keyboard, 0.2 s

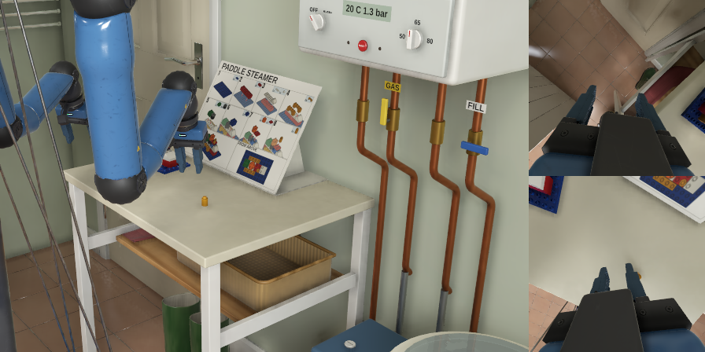R -171 591 1630, 7 96 27, 98 -2 -20, 32. L -524 635 1967, 8 94 33, 97 1 -26, 72. Base. Camera 677, 1 35 94, 100 -2 0

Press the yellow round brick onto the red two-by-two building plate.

R> d15 f5 s38 i1 e9
